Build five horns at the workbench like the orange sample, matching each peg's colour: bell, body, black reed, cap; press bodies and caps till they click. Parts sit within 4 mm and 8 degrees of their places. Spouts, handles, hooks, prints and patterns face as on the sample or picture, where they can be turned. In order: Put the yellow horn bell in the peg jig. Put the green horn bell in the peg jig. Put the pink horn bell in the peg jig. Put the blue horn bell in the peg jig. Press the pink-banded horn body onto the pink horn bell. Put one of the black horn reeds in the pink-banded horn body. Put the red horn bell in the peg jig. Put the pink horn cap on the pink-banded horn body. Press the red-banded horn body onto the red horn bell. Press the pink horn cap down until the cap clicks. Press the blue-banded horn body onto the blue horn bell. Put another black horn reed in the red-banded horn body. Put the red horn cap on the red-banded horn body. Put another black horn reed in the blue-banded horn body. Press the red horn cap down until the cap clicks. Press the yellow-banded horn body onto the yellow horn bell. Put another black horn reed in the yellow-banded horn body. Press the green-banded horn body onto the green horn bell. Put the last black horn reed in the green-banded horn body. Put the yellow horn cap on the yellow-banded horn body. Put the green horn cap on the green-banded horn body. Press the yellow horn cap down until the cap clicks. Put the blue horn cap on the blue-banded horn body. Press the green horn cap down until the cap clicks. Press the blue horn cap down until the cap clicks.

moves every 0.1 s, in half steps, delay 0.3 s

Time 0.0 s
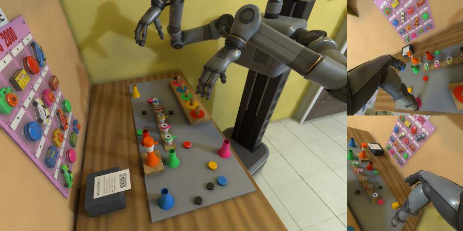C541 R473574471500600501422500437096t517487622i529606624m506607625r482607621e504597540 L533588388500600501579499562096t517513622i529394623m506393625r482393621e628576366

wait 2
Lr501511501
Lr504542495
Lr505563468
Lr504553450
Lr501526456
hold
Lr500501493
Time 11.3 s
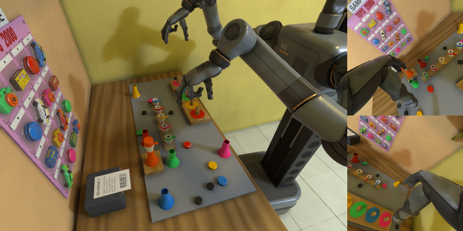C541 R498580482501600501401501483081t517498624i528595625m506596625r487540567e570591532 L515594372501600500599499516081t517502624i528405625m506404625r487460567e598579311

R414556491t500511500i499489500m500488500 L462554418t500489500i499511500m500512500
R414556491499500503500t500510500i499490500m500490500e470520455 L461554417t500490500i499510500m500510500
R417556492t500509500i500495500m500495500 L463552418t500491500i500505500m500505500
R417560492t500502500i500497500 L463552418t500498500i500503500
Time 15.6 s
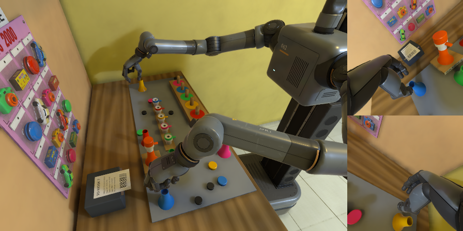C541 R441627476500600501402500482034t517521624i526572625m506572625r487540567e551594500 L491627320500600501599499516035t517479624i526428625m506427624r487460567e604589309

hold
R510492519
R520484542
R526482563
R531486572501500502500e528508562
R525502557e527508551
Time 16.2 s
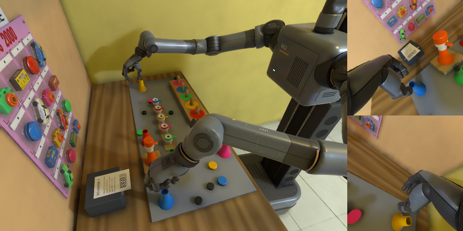C541 R443626479500600501402501482034t517521624i526572625m506573625r487540567e553595504 L491627320501600501599499516035t517479624i526428625m506427624r487460567e605589309

R515518533
R507518512
hold
R500500500
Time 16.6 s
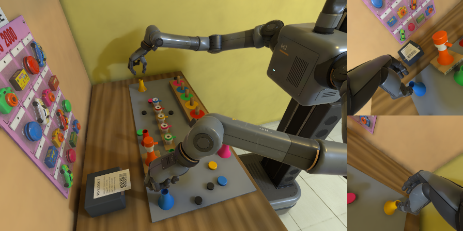C541 R448625492499600502402500482034t517521624i526572625m506573625r487540567e558597514 L491627321500600501599500516035t517479624i526428625m506427624r487460567e604589309

hold
hold
hold
hold
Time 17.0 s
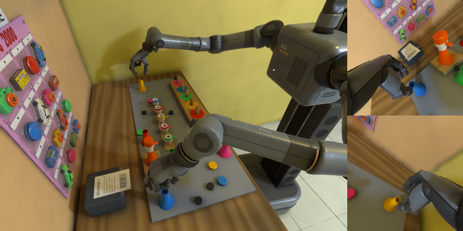C541 R448627493500600502402500482034t517521624i526572625m506573625r487540567e558597515 L491627320500600501599499516035t517479624i526428625m506427624r487460567e604589309

R500522500499502498500
R500542500
R501548502
R498540501
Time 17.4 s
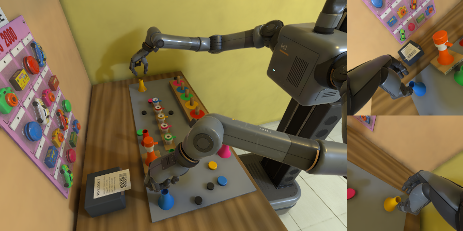C541 R448628493500600501402500483034t517521624i526572625m506573625r487540567e558598514 L491627320500600501599499516035t517479624i526428625m506427624r487460567e605589309

R500534500
R502524499
R500512500
R500504500
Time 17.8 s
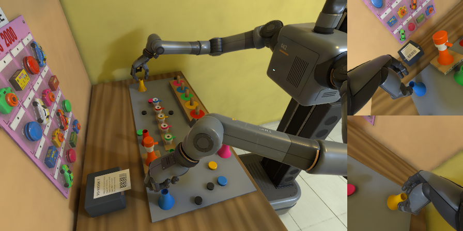C541 R448638493501600501401501483034t517521624i526572625m506573625r487540567e559601513 L491627320500600501599499516035t517479624i526428625m506427624r487460567e604589309

hold
hold
hold
hold
Rt500506500i499494500m500494500 L501496511500492500500
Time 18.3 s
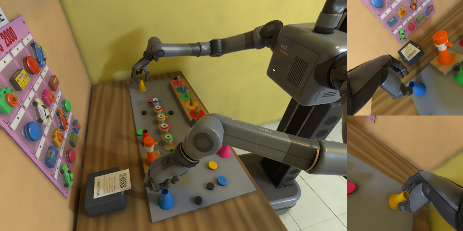C541 R448639493500600501401501483034t517521624i526572625m506573625r487540567e560602513 L491627320500600501599499516035t517479624i526428625m506427624r487460567e604589309

Rt500511500m500489500 L503492523500484500500
R501502502t500505500i499494500m500493500 L504488538500476500500
Rt500504500i499494500m500494500 L505486549500470500500e484498508
Rt501505498i500496499m500497498 L507484553500468500500
R500496500t502520494i499491497m500491496r500500498 L507484553499466498500
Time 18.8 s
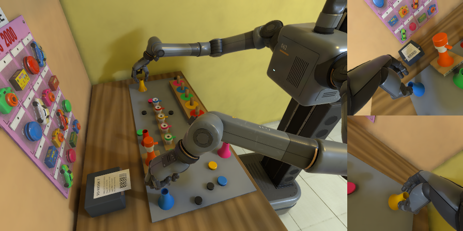C541 R448639493500600501401501483022t517528624i525567625m506566625r487540567e560602513 L492626324500600501597499524035t517479624i526428625m506427624r487460567e603589310

R502478499t503531488i499487495m500486493r500500497 L506484554499466498500
R504454495500498500500t503530488i499487495m500485493 L506484554500466500500
R523436483500490500500t502522492i499490497m500487495r500500497 L507482553500464500500
R546428467500482500500t502518494i499492498m500488496r500500497 L509482552500464500500
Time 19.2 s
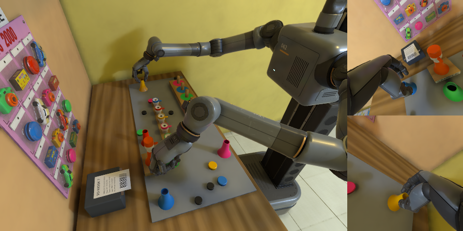C541 R449639493501600501401501483016t517531623i525562624m506564624r487540566e560601514 L493623335501600501588499547035t517479624i526428625m506427624r487460567e598590313

R565440457500474500500 L508482554500466500500
R579460447500468500500t502519493i499491497m500487495r500500497 L508484554500468500500
R583472443499464498500e532508540 L506490551499468498500e460494539
R584476440499464498500t501518494i499492497m500488495r500501497e529504534 L504498546499470498500
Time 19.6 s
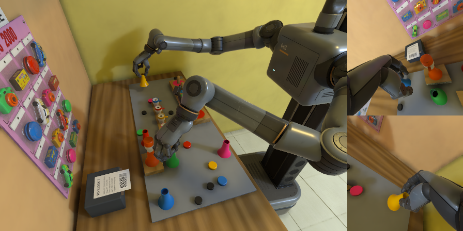C541 R455625488500600502403500474015t517532623i525562624m506565625r487540562e563600520 L495619346500600501572499569035t517479624i526428625m506427624r487460567e590591320

R586478439499464498500t501517494 L503520532500478500500
R587480438499464498500t501516495i500493498r500501498 L504540520500486500500
R587482438499464498500m500489495r500501498 L502548508
R587482438499464498500 L501542502
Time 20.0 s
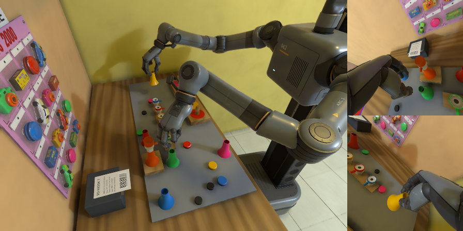C541 R473619476499600501413500450015t517531623i525562624m506564625r487541559e569602527 L496618357500600500555499584035t517479624i526428625m506427624r487460567e583591327

R587482438499464498500 L500526500
R587484438501464497500 L500508500
R587486438499462498500
R586490439499464498500
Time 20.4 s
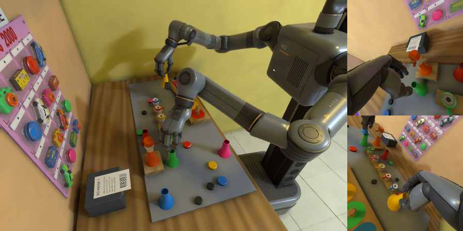C541 R491615463499600501429500429015t517531623i525562624m506564625r487542557e573603530 L496627359501600500551499586035t517479624i526428625m506427624r487460567e583595329

R584496440499466498500
R578504446499468498500
R558514460500474500500
R536520474500484500500
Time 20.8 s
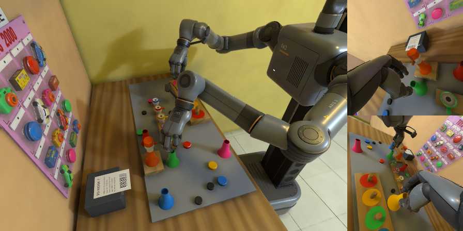C541 R510612450499600501450500413015t517531623i525562624m506564625r487542556e574605530 L496628359501600500551499586035t517479624i526428625m506427624r487460567e583595329

R516514487t500513496i500495498m500491496r500501500
R505506497499498498500t500511497i500497499m500492497
hold
Rt500512497i500496499
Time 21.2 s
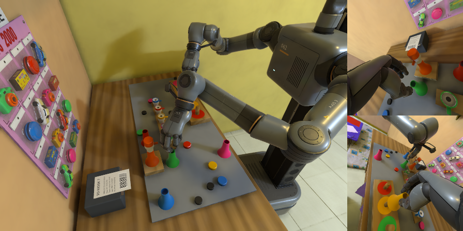C541 R521615442499600501465501406015t517531623i525562624m506564625r487542556e575607530 L496627359501600500551499586035t517479624i526428625m506427624r487460567e583595329

Rt500513496
hold
hold
R499518498 L498522501
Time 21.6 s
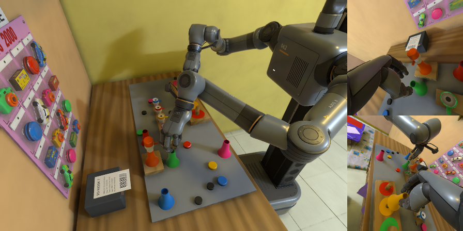C541 R521616442500600501465500406016t516530623i525562624m506564625r486543556e575607530 L496627359501600500551499586035t517479624i526428625m506427624r487460567e583595329

R501538497503500501500 L498542501501500502500
R501554497 L500548500
R500556500501500502500 L500540500
R500550500 L500534500
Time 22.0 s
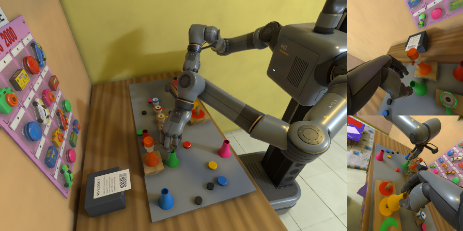C541 R521618442500600501465501406016t516531623i525562624m506564625r486543556e576608530 L496631359501600500551499586035t517479624i526428625m506427624r487460567e584597329

R500540500 L500524500
R500530500 L500514500
R500522500
hold
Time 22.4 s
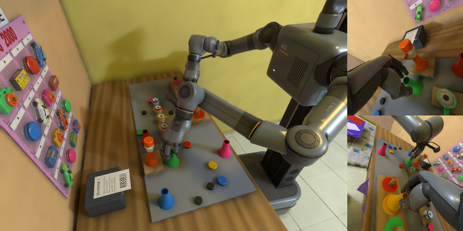C541 R521630441499600502465501406016t516531623i525562624m506564625r486543556e580612530 L496639359500600501551499586035t517479624i526428625m506427624r487460567e585600329

R501506502t501515495i500495498m500491496
Rt502518495i500493498m500489496
Rt502521493i499492497m500488495
Rt502517495i500493498m500490496 Lt500496500i500503500m500503500
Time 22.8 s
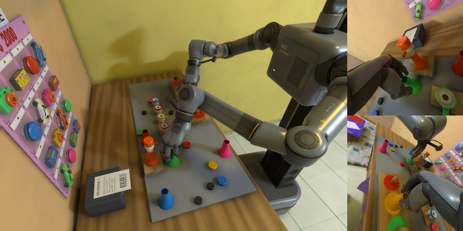C541 R521633441499600502465501406016t516530623i525562624m506564624r486543556e581613531 L496640359500600501551500586035t517479624i526428625m506427624r487460567e585601329

R500502500t500506499i500498500m500497499 Lt500491500i499509500m500508500
R500500500t500499500i500501500m500501500 L500502500t500494500i499506500m500511500
Rt500499500i500502500m500501500 Lt500495500i499506500m500505500
Rt500498500i500502500m500502500 Lt500496500i500504500m500504500
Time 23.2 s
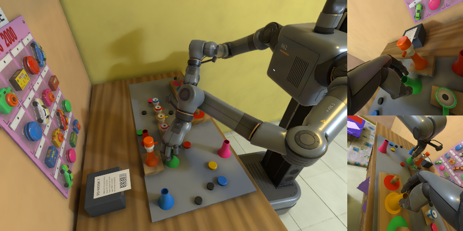C541 R521633441499600502465501406016t516530623i525562624m506564624r486543556e581613531 L496640359500600501551499586029t517475624i526431625m506430625r487460567e585601329

Rt500498500i500503500m500502500 Lt501487496i499507498m500505498r500500499
R500496500t500494500i501506500m500506500r500499502 L500496500t503475491i499513496m500511495r500500497
R500478500t500494500i501507500m500507500r500499505 L500480500t503478492i499511496m500509495
R498456496i501506501m500505500r500497507 L500456500t502481494m500510496r500500497e495478494
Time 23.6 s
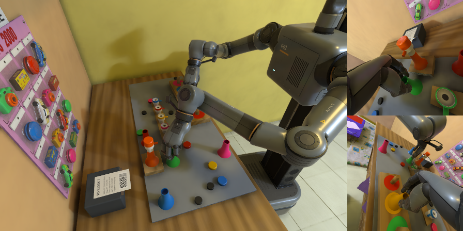C541 R521633442499600502465501406021t516528623i525564624m506566624r486543556e581613531 L496640359500600501551500586019t517471624i525436625m506436625r487460567e585601329

R497440481r500498507 L500430500t502483495r500500497e490468494
R497434461t501499500r500499505 L500410500i499510497r500500497e487464498
R495448435i500501500r500500503 L500402500t502484495m500509497r500500497e487462500
R494468411 L501400497i499509497m500508497r500500497e485456501
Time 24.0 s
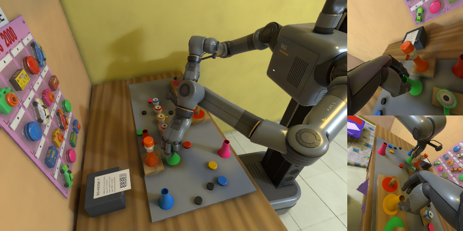C541 R521625440499600502465501406033t516522623i526571625m506573624r487540563e577610529 L496631359500600501551500586017t517470623i525437625m506436624r487460563e584597328

R497484400r500500501 L500404496t502485495e487446498
R502496397 L502414490t502486496i499508498r500499498e494432489
R511502397 L507438474m500507497r500499498e511428474
R518504398497500499500 L511464451e525438462
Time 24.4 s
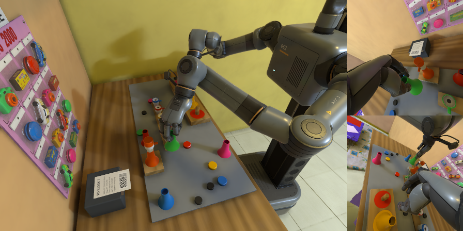C541 R520617422499600502465502406034t517522623i526572625m506573624r487540566e564607516 L496610359500600501551500586017t516470623i525437625m506437624r487460559e581587328

R527506400 L514500427r500499499e542476455
R535506403 L515526413e550502453
R544506407 L515540408e549508456
R553510411 L516542410e551508460
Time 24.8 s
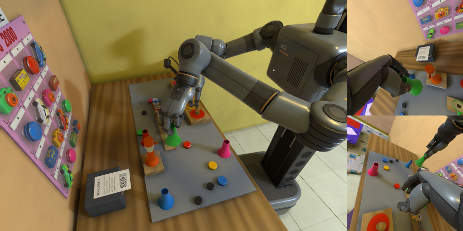C541 R524618401500600502465502406034t517522623i526572625m506573624r487540566e556607500 L498602349500600500551500586017t517470623i525437625m506437624r487459557e585576321

R561512418 L514542416t501487497i499507498r500499499
R567514426 L514536423
R571522438 L513532439
R567526447 L509520457m500506498
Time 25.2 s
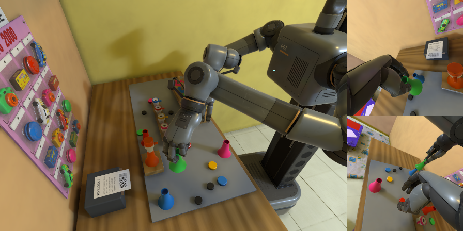C541 R535620381499600502465501406034t517522623i526572625m506573624r487540566e554607485 L501611329500600501551499586017t517470623i525437625m506437624r487458557e596578312

R551528464499500498500 L502510478t502487496
R531528481 L500502496t502488497i500506498
R513518495
R504506500 Lt502489497m500506498
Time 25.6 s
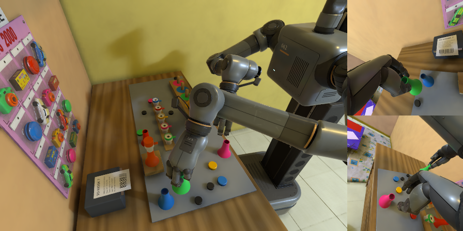C541 R549625369499600502466501406034t517522623i526572625m506573624r487540566e555610476 L503616319500600501551499586017t516470624i525437625m506437624r486457556e602579309

hold
hold
hold
hold
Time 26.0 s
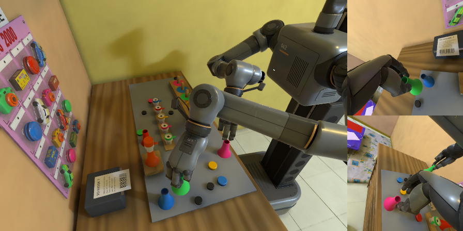C541 R550627369500600501465501406034t517522623i526572625m506573624r487540566e556611476 L502616320500600501551499586017t517471624i525437625m506437625r486457556e602579309

R500520500498500501500
R502540499
R502548499
R500542500
R500534500
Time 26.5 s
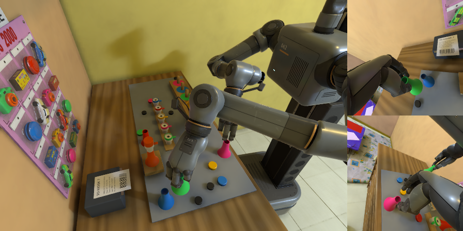C541 R550630369499600501465500406034t517522623i526572625m506573624r487540566e557613477 L502616320500600501551499586017t517471624i525437625m506437625r486457556e602579309

R500524500
R500512500
hold
Lt501488497
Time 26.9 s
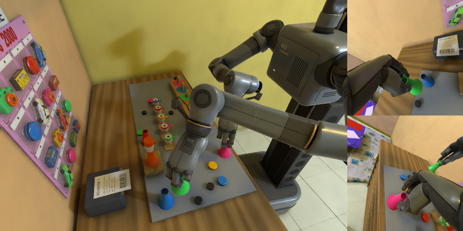C541 R551639368499600501466500406034t517522623i526572625m506573624r487540566e559616478 L502616320500600501551499586017t517471624i525437625m506437625r486457556e602579309

hold
Rt500502500i500497500m500497500
R500500500t500508500i499491500m500492500
R500502500t500503500i500497500m500497500
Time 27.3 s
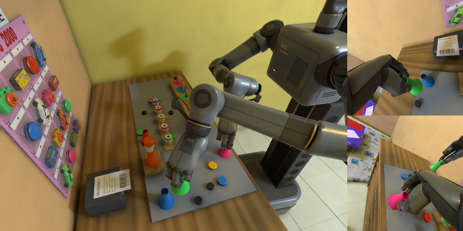C541 R550640368499600500466500406034t517522623i526572625m506573624r487540566e559616478 L502616320500600501551499586017t517471624i525437625m506437625r486457556e602579309

Rt501511498i500495499m500495499r500500499
Rt499500500i500497500m500498500r500500501
Rt500502500i500495500m500496500
R500496500t499496501m500501500r500500501
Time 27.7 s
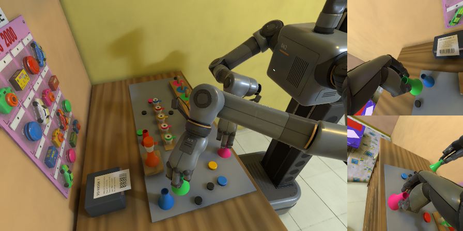C541 R550640368499600500466500406023t517527623i525567625m506567624r487540566e559616478 L502616320500600501551499586017t517471624i525437625m506437625r486457556e602579309

R499476503t501512497i500495498m500495498r500500499
R495452507t503528489i499489495m500488494r500500497 L502500504500502500500
R477434526498502501500t503529489i499487495m500487495 L502498521500508500500
R458428545500506500500t503523492r500500497 L504496543500516500500
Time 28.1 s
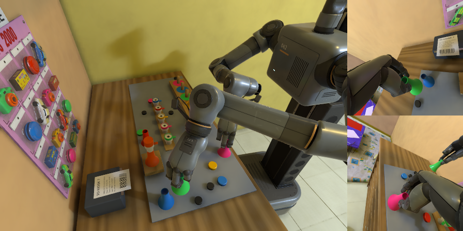C541 R550638368499600500466500406019t517528623i525563625m506565624r487540567e559616478 L502616320500600501551499586017t517471624i525437625m506437625r486457556e602579309

R443440564500508500500m500487495r500500497 L505494570500526500500
R435456575500510500500m500488495r500500497 L507492587500532500500e498498501
R431472584500512500500t503521492i499488496m500489496r500500497 L509492595500536500500e496496502
R433480587500512500500t502520493i499489496m500490496r500500497 L509492595500538500500t501487496e491498505
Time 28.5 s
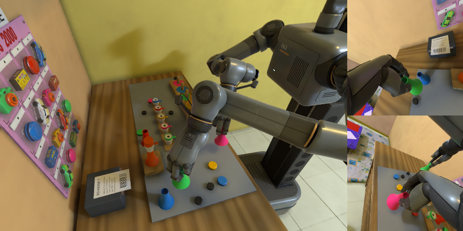C541 R542624377499600500462500407015t517531623i525562624m506564624r487540563e556611483 L503616328500600501561499579017t517471624i525437625m506437625r486457556e602579309

R437486590502512499500t502519494i499490497 L509492595500536500500t501488497e484498508
R439488591502510499500t502518494m500491496r500501497 L509492595500536500500
R443490593500510500500t502517494i499491497 L509492595500538500500
R447488596500512500500t502517495m500491497 L509492595500538500500
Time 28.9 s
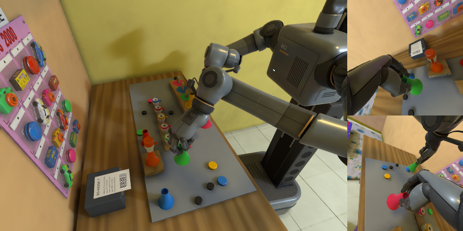C541 R528619396500600500454500411015t517531623i525562624m506564624r487540560e557609497 L505614349500600500580500560017t516470623i525437625m506437625r486457556e600578310

R452488598500512500500t502516495r500501499 L510492596502536499500
R456488600501512502500 L510494596502536499500
R461490602503512501500 L508494593500536500500
R465490605502512499500 L509494595500536500500e470502525
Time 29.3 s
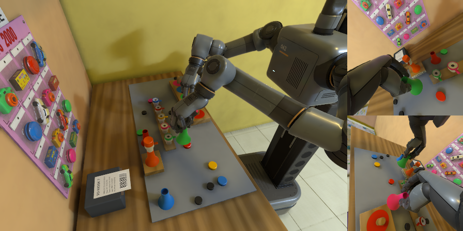C541 R516617416500600499447499415015t517531623i525562624m506564624r487541557e561608511 L507612370500600500594500535017t516471624i525437625m506437625r486457556e595580314

R469490604500512500500 L507494596500536500500e467498528
R473492607500514500500 L509494595500538500500e467500531
R477494607502512499500 L509496595502538499500e468504533
R482492607502512499500 L509496595502536499500e464502539
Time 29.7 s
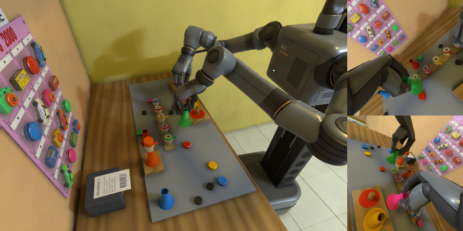C541 R508615439500600500439499421015t517531623i525562624m506564624r487542557e569606524 L509611390500600500600500509017t516471624i525437625m506437625r486457556e588580319

R487494609502512499500 L508496593501536502500e465502541
R492496610500512500500 L509498595501536502500e468504542
R497496610500512500500 L509498595500536500500t502487496m500507497e466500547
R500498608502512499500 L509498595500536500500t502488497e466498552
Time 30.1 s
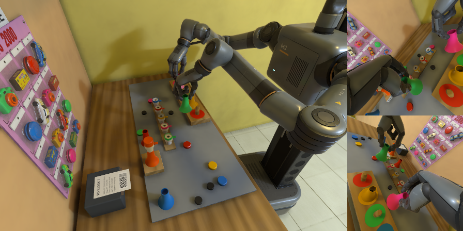C541 R503613463500600500432500427015t517531623i525562624m506564624r487542557e579604535 L511610411500600500598500480017t516471624i525437625m506437625r486457556e580581328

R501504606502510499500t501518494m500491496r500501499 L509500595500538500500t502486496e469498553
R504508597502510499500t502520493i499490497m500490496 L508502593502538499500t502487496
R508516575502508499500t502523492i499488496m500488495 L508504593503536501500t502485496i499508498m500508497
R505520549t502521492i499489496m500489495 L509506595501536502500t502483495
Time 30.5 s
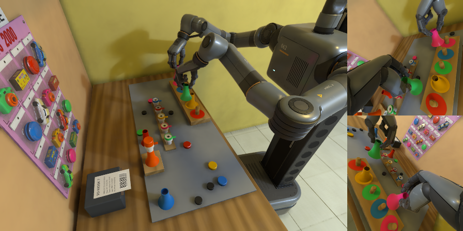C541 R503613487500600500426500433015t517531623i525562624m506564624r487542557e591602543 L513610432500600499589499454017t517470624i525437625m506437624r486457556e572580339

R503514523500502500500t502519494i499491497m500490496 L510512592500536500500t502482494i499510497m500509496
Rt502516495i499492497m500491496 L508518584500532500500i499509497
L506526563503524501500
L504526538503516501500t502483495
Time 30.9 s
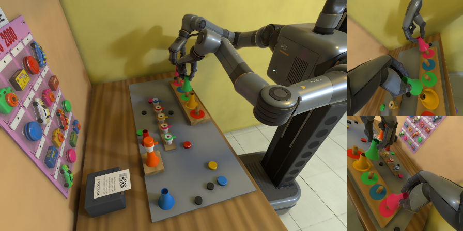C541 R504617499500600500423500436015t517531623i525562624m506564624r486543556e598604545 L515612452500600500573499431017t517470623i525437625m506437624r486457556e567581353

Ri499492498m500492497 L501518515t501485496i499508498m500508497
Lt501488496i500506498m500507497
hold
Rm500491496 Lt501488497m500506498
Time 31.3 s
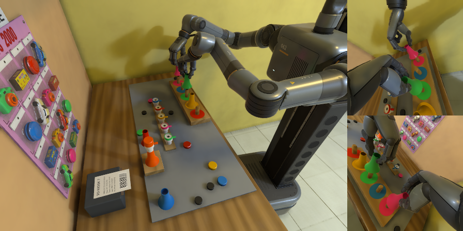C541 R504617498500600500423500436015t517531623i525562624m506563624r486543556e598604545 L516617462500600500563500422017t517470623i525437625m506437624r486457556e565583360

Lt502486496
Lt502484496i499508498m500508497
hold
hold
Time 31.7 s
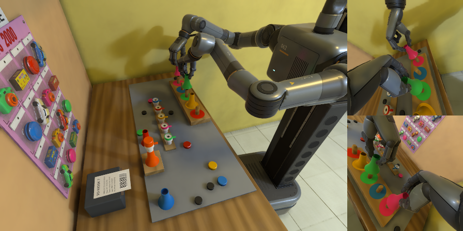C541 R504617498500600500423500436015t517531623i525562624m506564624r486543556e598604545 L516617462500600500563500423017t516471623i525437625m506437624r486457556e566583360

R502518499505500504500t501515496m500492497 L500518500
R502538499508500507500 L500540500t502486496i500507498m500507497
R500554500 L500554500t502487496
R500556500502500504500 L500556500i500506498e505522497
